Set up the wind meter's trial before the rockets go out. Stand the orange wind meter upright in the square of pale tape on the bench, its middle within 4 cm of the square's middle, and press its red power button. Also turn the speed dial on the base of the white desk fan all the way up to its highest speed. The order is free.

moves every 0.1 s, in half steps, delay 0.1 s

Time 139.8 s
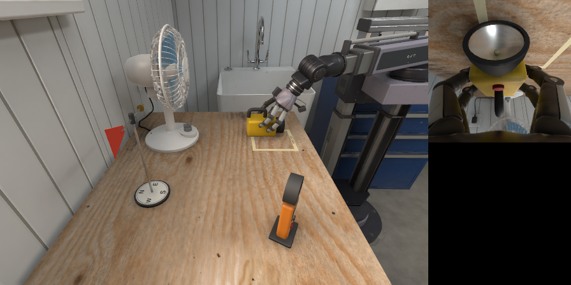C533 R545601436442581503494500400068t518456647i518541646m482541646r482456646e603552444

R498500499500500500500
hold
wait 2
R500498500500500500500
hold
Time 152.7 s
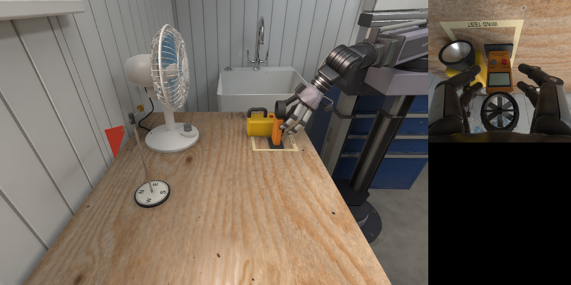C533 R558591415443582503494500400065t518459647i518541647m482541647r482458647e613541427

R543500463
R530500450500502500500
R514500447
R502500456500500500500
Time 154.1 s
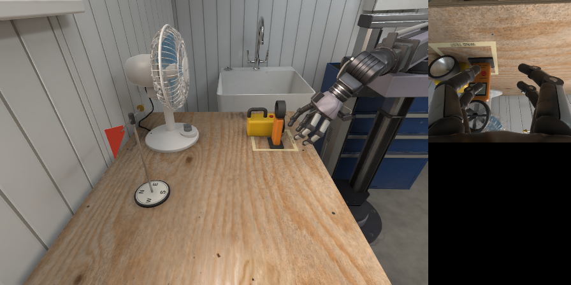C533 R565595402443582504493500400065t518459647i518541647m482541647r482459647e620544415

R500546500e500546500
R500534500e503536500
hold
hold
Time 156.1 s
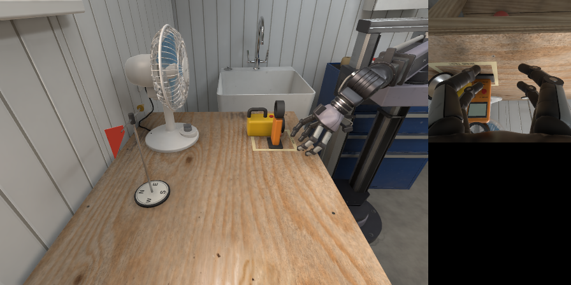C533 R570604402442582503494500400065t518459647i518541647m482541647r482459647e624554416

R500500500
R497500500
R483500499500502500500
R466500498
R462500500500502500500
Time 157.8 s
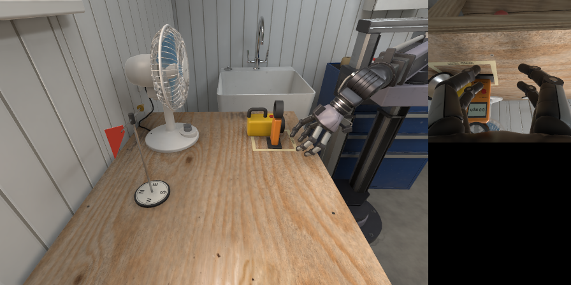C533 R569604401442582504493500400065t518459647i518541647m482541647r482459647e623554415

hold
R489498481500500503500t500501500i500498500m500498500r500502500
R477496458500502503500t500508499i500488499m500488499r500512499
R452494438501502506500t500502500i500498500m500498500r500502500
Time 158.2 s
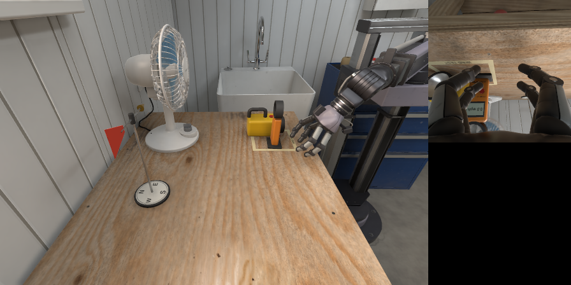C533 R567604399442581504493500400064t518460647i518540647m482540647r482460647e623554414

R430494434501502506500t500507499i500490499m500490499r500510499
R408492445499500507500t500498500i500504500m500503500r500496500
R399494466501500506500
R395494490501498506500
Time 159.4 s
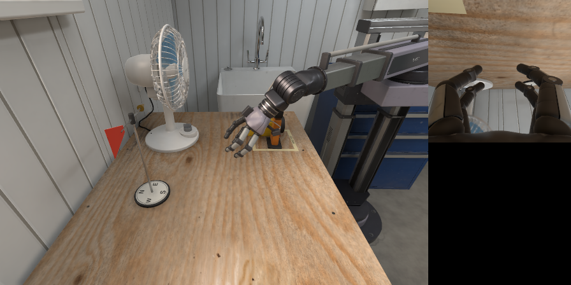C533 R508600399435576498503500400059t518462646i518538647m482537646r482462647e572554410

R417494572501478506500
R420492577498476506500
R422492581498474506500
R428492583499472507500
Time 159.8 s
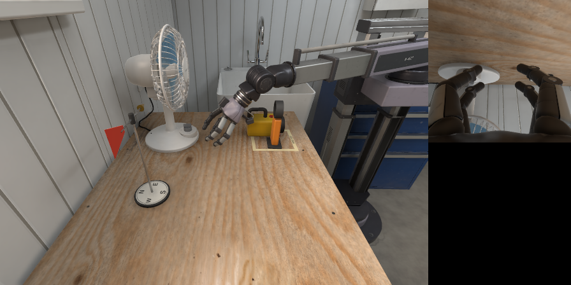C533 R491599414433573487519499402060t518462646i518538647m482537646r482462647e557554428

R433492584499472507500
R444492573498476506500
R457494557499482504500
R473496537499488504500
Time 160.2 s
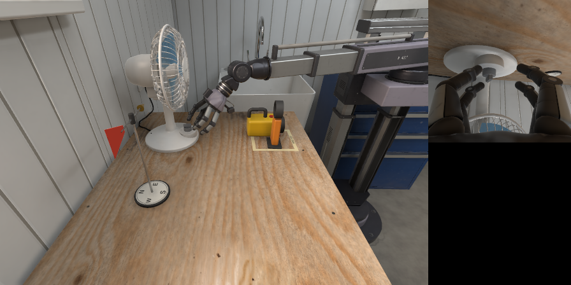C533 R478597429434571474537500407060t518462646i518538647m482537646r482462647e544554449

R483498525499492502500
hold
R498498503
hold
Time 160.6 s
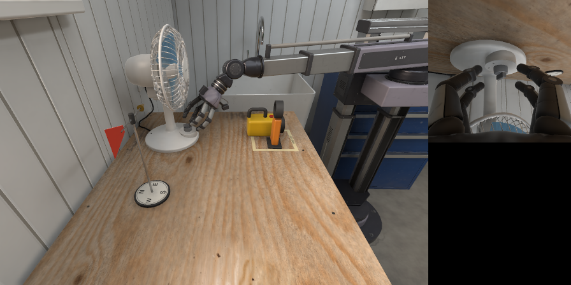C533 R475597434435570470541499409060t518462646i518538647m482537646r482462647e539554457

hold
R482504491503494500500t500503500i500497500m500497500r500503500
R464508481504488498500t500508500i500492500m500492500r500508500
R462508480502488497500t500512500i500488500m500488500r500512500
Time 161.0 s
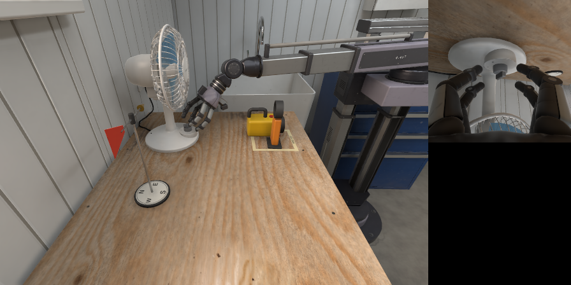C533 R473597432436570469543501410057t518464646i518537647m482536646r482463647e538554456

R474506487501492496500t500512500i500488500m500488500r500512500
R489500494t500512500i500488500m500488500r500512500
Rt500503499i500495499m500496499r500504499
Rt500506498i500490497m500490497r500510497
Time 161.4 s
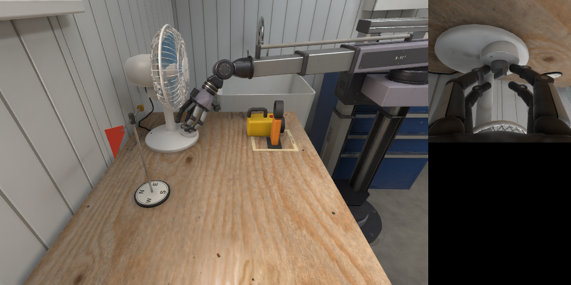C533 R468598430439572467548500412029t518478647i518523647m482523647r482477647e530554455

Rt500509497i500486496m500487496r500513496
Ri500487496
hold
R500500500500508500500t500509498i500487496r500504499
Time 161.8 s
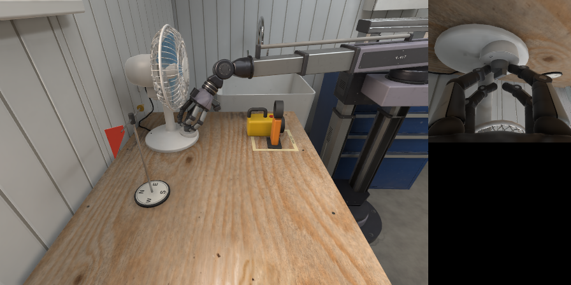C533 R468598430439572467548500412025t518480646i518521646m482511643r482489643e530554455

R500500500500518500500
R500500500500528500500m500499500r500501500
R500502500500536500500
R500502500500540500500
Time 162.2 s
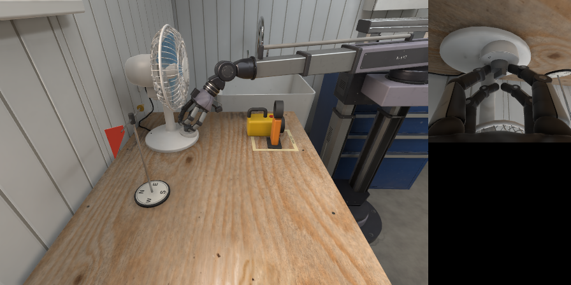C533 R468598430435572476534500406025t518480646i518521646m482509643r482491643e532554451

R500500500502538501500t501508498i500489497m500501501r500498501
R500500500502538501500t501507497i500490497m500503501r500497501
R500502500500540500500t501506498i500491498m500504501r500496501
R500502500500540500500t500505498i500493498m500504501r500496501
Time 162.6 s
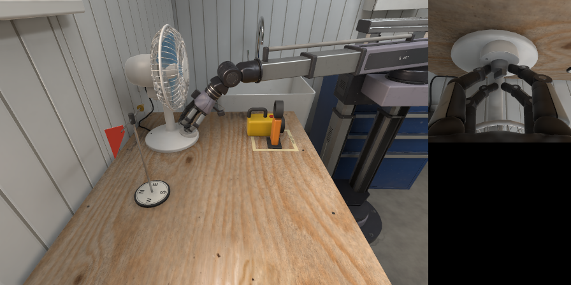C533 R468598431431572496507501400025t518480646i518521646m482510643r482489643e534554442

R500502500500538500500t500506498i500491497m500501500r500499500
R500502500500538500500t500508497i500487496m500497499r500503499
R500500500499540502500t500509497
R500500500499540502500t500510497i500485496m500495499r500505499
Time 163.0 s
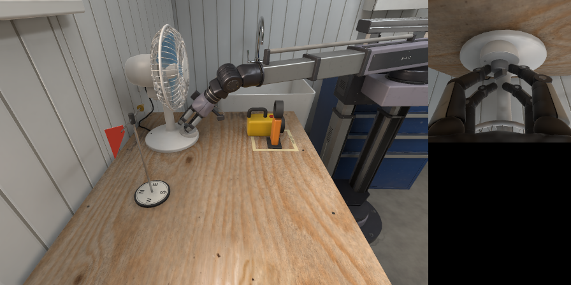C533 R468598432432572515480501402025t518480646i518521646m482511643r482489643e533554432

R500500500500540500500
R500500500502540501500
R500500500500538500500t500508497i500487496m500501500r500499500
R500500500500532500500t500507498i500490497m500504501r500496501
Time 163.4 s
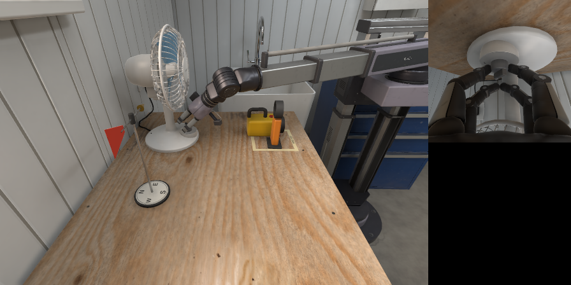C533 R468598432438571533453500412025t518480646i518521647m482507643r482492643e530554422

R500500500500522500500t500505499i500493498m500506502r500494502
R500502500500512500500t500504499i500494498m500506502r500494502
hold
Rt500506498i500493498m500501500r500499500
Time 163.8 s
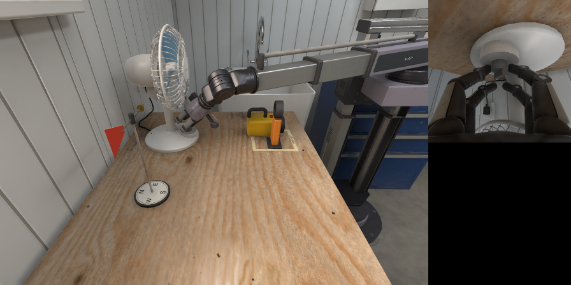C533 R468598432444572541441500419026t518479647i518521647m482513645r482487644e526554417

Rt500507498i500490497m500498499r500502499
Rt500509497i500488496m500495498r500505498
Rt500506498i500492498m500497499r500503499
Rt500501500i500498500m500501501r500499501
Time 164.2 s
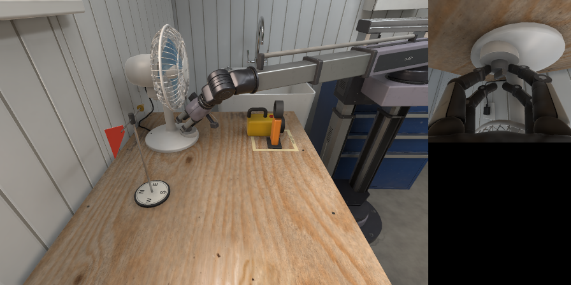C533 R468598432444572541441500419025t518480646i518521646m482511643r482489643e526554416

Rt500499500i500501500m500504501r500496501
Rt500498500i500502500m500505501r500495501
R498500499502496501500t500498500i500502500m500505501r500495501
R497500500502488501500t500497500i500503500
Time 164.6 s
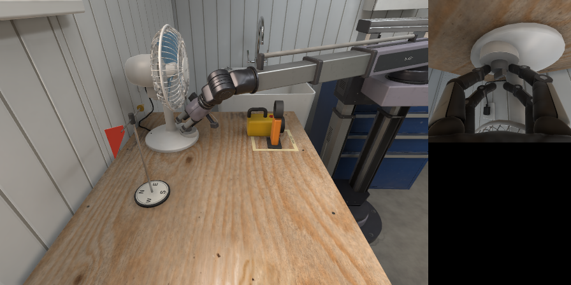C533 R468598432444572541441500419029t518478647i518523647m482515644r482485644e526554416

R500500500500478500500t500493500i500506500m500510501r500491501
R500500500500470500500t500494500i500504500m500510501r500490501
R500500500500464500500t500497500m500509501r500491501
R499500502500462500500m500505501
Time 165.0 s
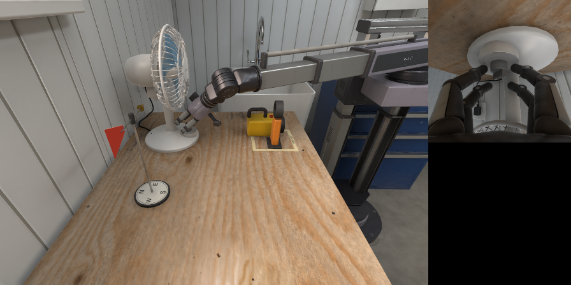C533 R468598432438572531456501410040t518471647i518528647m482524646r482476646e529554421

R499500502500460500500r500497501
R500500500500462500500
R500500500500462500500m500501500
R500500500498460499500
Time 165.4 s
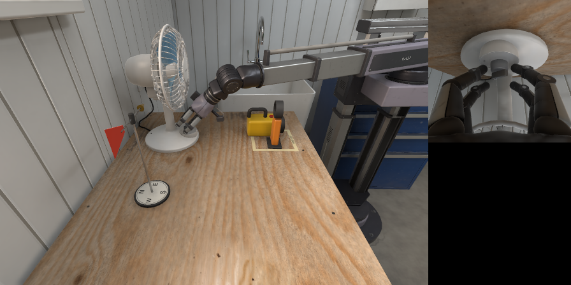C533 R468598431432572513482501402040t518472647i518528647m482527647r482472647e533554430

R500500500498460499500
R500500500500462500500
R500500500500462500500
R500500500500462500500
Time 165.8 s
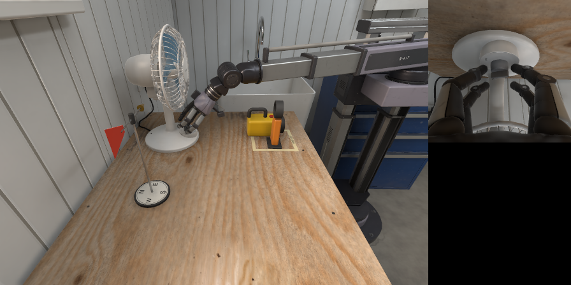C533 R468598431431572493510501401040t518472647i518528647m482528646r482472647e534554440

R500500500500460500500
R501500498500460500500
R500500500500462500500
R500500500500470500500
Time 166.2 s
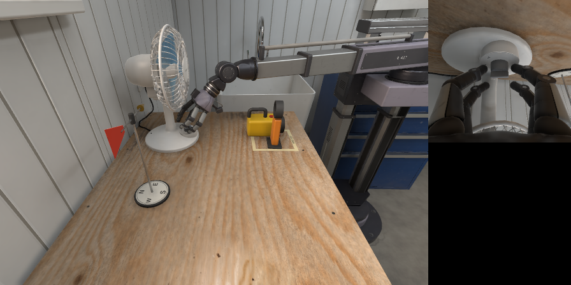C533 R468598430435572475537501407040t518472647i518528647m482528646r482472647e532554450

R500500500500480500500
R500500500500490500500
hold
R500500500
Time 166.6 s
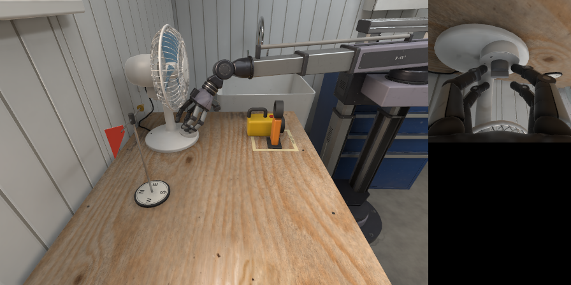C533 R468598430439572467548501412040t518472647i518528647m482528646r482472647e530554455

hold
hold
Rt501506500i500495500m500495500r500505500
hold
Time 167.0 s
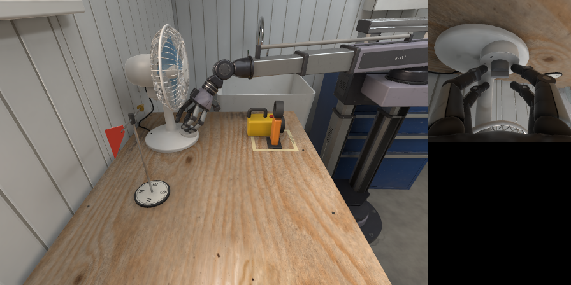C533 R468598430439572467548501412040t518472647i518528647m482528646r482472647e530554455

Rt500506500i500495500r500505500
Rt500505500i500494500m500495500r500505500
Rt500502500i500498500m500499500r500502500
Rt500505498i500493498m500494498r500506498
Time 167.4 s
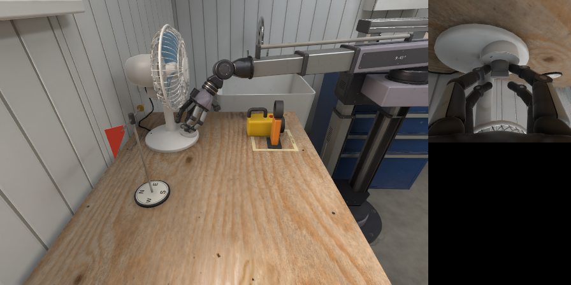C533 R468598430439572467548501412028t518479647i518523647m482522646r482478647e530554455

R500498500498508499500t500508497i500488496m500490497r500510497
R502498501497520500500t500509496i500486495m500488496r500512496
R502500501500530500500m500492497r500508497
R502500501500536500500t500511497i500485495m500494498r500506498
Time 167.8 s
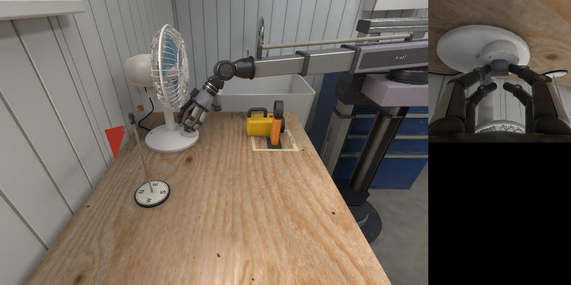C533 R468598430436572472540500408026t519480646i518521647m482512643r482489643e531554453

R502498501500538500500
R502500501500540500500t500510497m500498500
R502500501500538500500
R503500500500540500500t500507498i500489497m500504502r500496502
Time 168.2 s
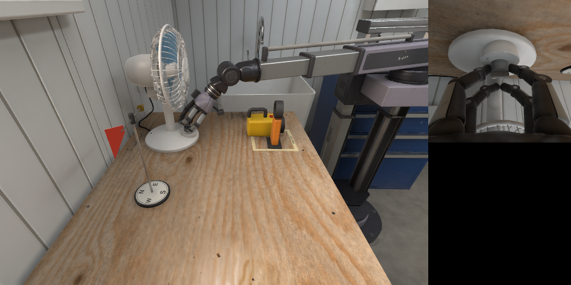C533 R468598431431572490514500401025t519480647i518522647m482508642r482492642e534554445

R503500500500540500500t500505498i500491497m500506502r500494502
R500500500500540500500t500504499i500493498m500507503r500493503
R500500500500540500500t500503499i500494498m500506502r500494502
R500500500500540500500t500505499i500493498m500503501r500497501
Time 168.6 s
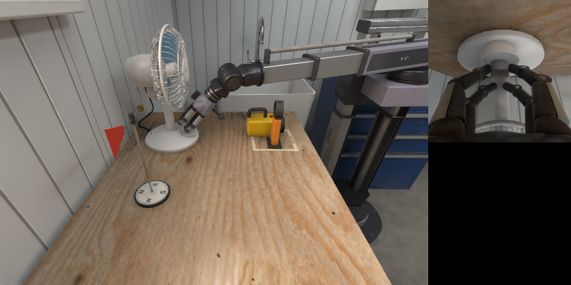C533 R468598432431572510486500401026t519479647i518522647m482514645r482487645e534554435

R501500498500538500500i500492498m500500499r500500499
R500500500500538500500t500507498i500490497m500497499r500503499
R500500500500538500500
R500500500500538500500
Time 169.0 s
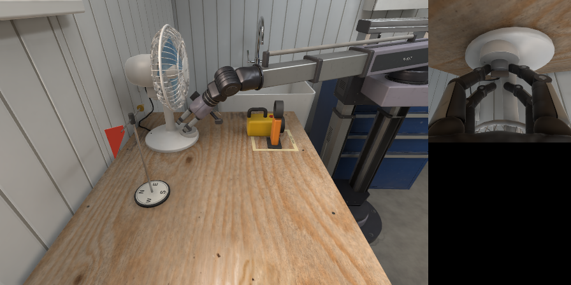C533 R468598432436571528459500409026t519480647i518522647m482514644r482486644e531554425

R500500500500532500500t500506498i500491497m500501500r500499500
R500500500500524500500t500505498i500492498m500502501r500498501
Rt500504498i500494498m500503501r500497501
R501500498500504500500
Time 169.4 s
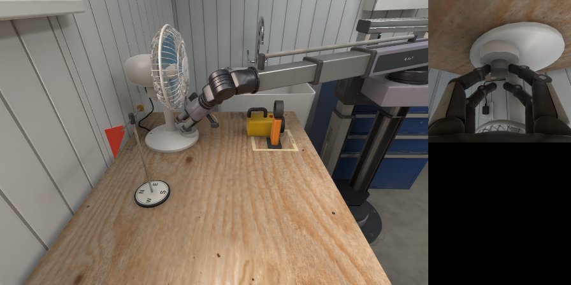C533 R468598433443571541441499419026t518479647i518521647m482514645r482486645e527554417

Rt500506498i500493498m500500499r500500499
Rt500509497i500488496m500495498r500505498
Rt500511496i500486495m500493497r500507497
hold
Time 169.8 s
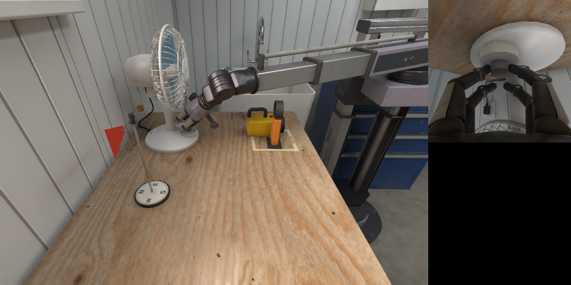C533 R468598433443571541441500419026t518479647i518521646m482513644r482488644e526554417

Rt500510497i500487496m500496499r500504499
Rt500504499i500494499m500500501r500500501
Rt500499500i500501500m500503501r500497501
R512498492500498500500t500499500i500501500m500505501r500495501
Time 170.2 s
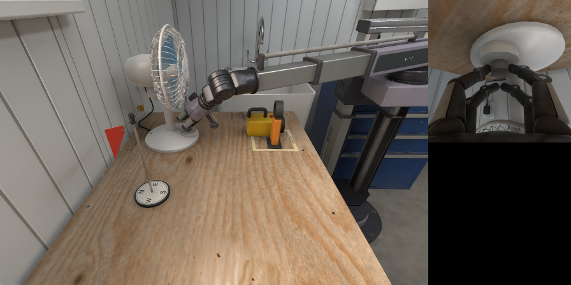C533 R468598432443571541441500419026t518479647i518522647m482509643r482491643e526554417

R527496483502496501500t500498500i500502500m500505501r500495501
R548494472503494502500t500498500i500502500m500504501r500496501
R564492462505492504500t500495500i500506500m500509502r500490502
R575490458505490504500t500490500i500511500m500516502r500483502
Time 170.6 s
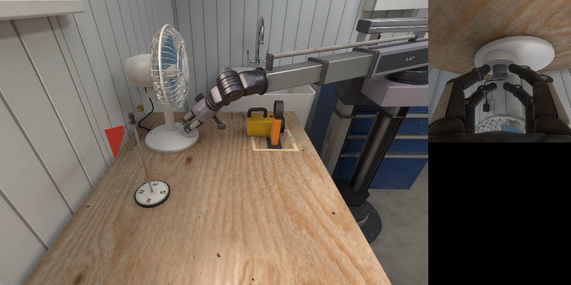C533 R475597428441570540444500417031t518476647i518524647m482514644r482486644e532554414

R578492457503490505500t500486500i500515500m500521502r500478502
R569494465502490504500t500483500i500517500m500523502r500477502
R555496473500492503500t500482500i500518500m500522501r500478501
R538498482502494501500t500482500i500519500m500521500r500480500
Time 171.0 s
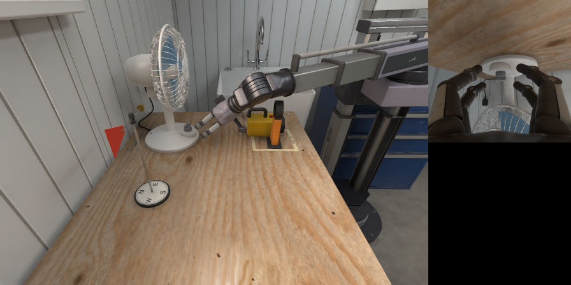C533 R490595420436567537450500413065t518460647i518540647m482538647r482462647e550554409

R526498487t500485500i500516500m500517500r500483500
R512498494500498500500i500509499
R504500498
Rr500498499
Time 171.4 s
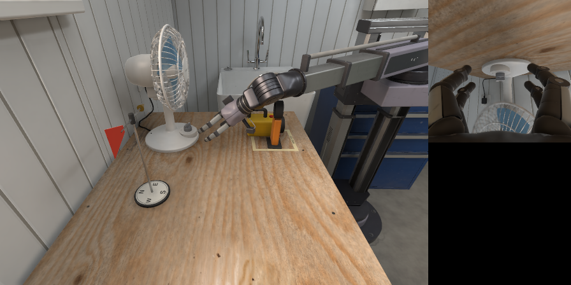C533 R495595418435566536452500412099t518442647i518557647m482557647r482443647e557554407

Ri500501500
hold
hold
hold
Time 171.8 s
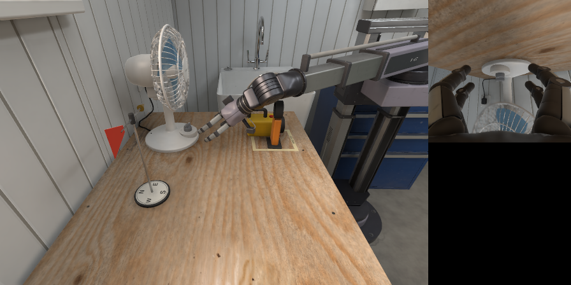C533 R495595418435567536452500412100t518442647i518558646m482557647r482442646e557554407

hold
hold
hold
hold
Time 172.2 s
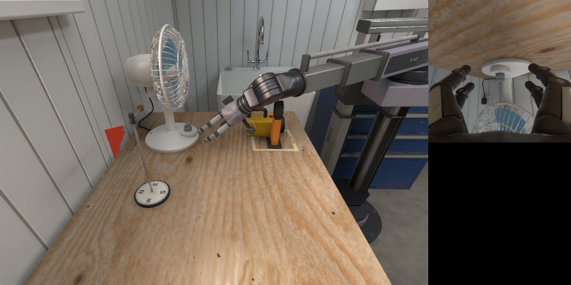C533 R495595418435567536452500412101t518442647i518558646m482557647r482442646e557554407

hold
hold
hold
hold
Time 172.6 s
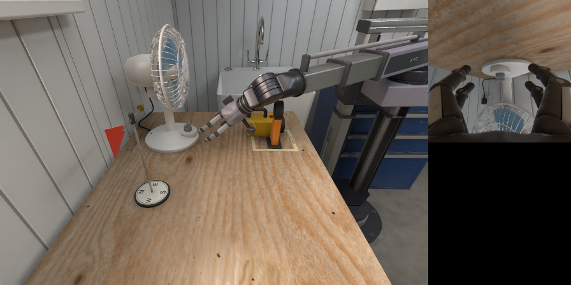C533 R495595418435567536452500412101t518442647i518558646m482557647r482442646e557554407

hold
hold
hold
hold
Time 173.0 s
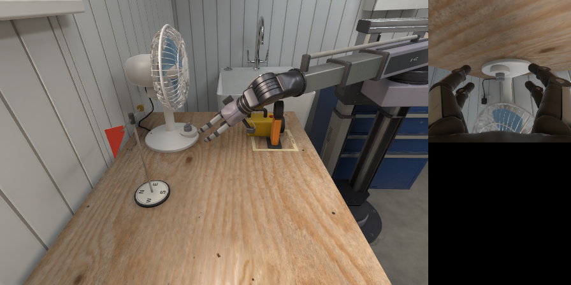C533 R495595418435567536452500412101t518442647i518558646m482557647r482442646e557554407

hold
hold
hold
hold
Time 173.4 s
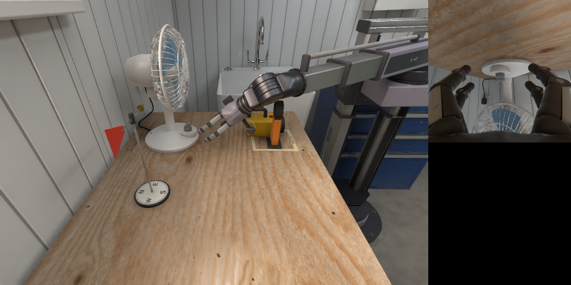C533 R495595418435567536452500412101t518442647i518558646m482557647r482442646e557554407

hold
hold
hold
hold
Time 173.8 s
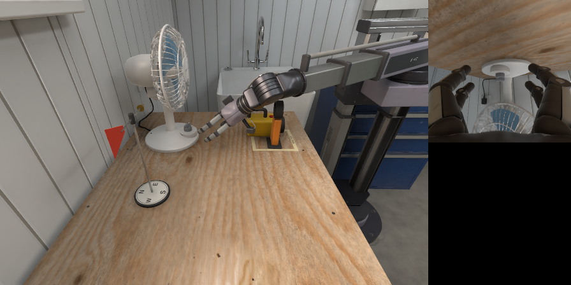C533 R495595418435567536452500412101t518442647i518558646m482557647r482442646e557554407

hold
hold
hold
hold
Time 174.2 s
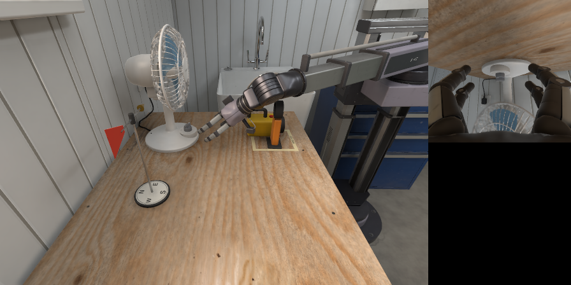C533 R495595418435567536452500412101t518442647i518558646m482557647r482442646e557554407

hold
hold
hold
hold
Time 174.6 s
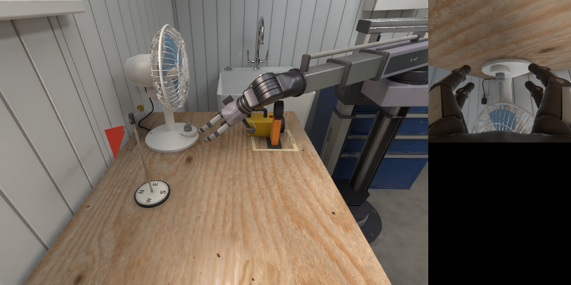C533 R495595418435567536452500412101t518442647i518558646m482557647r482442646e557554407

hold
hold
hold
hold
